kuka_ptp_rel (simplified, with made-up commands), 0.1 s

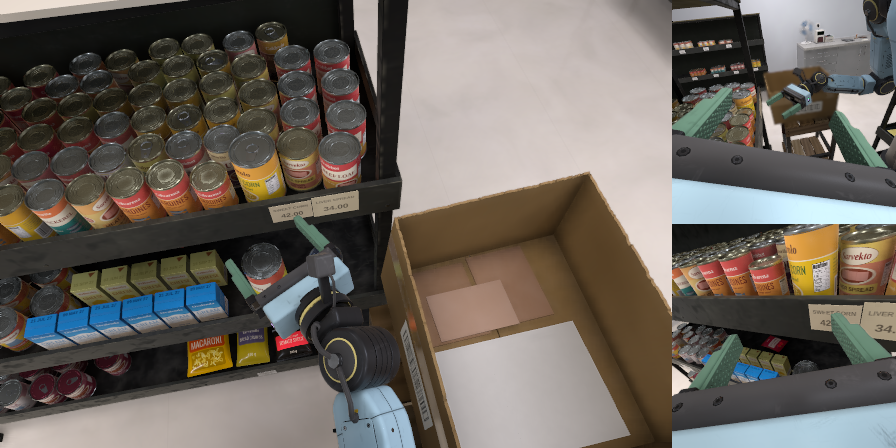R joints -29 10 8 131 -117 35 -50, 371 -210 1122, 88 45 -18, 46 -89 1, 100. L joints 26 36 -16 112 122 -74 107, 373 106 1319, -13 -99 -7, -94 15 -31, 110. Torso joints 517. Camera 48 -287 1675, 52 -3 -85, -17 -98 -6

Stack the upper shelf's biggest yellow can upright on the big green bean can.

R: PTP_REL {A1 3.09, A2 -0.80, A3 1.06, A4 0.96, A5 -2.72, A6 2.57, A7 3.80}
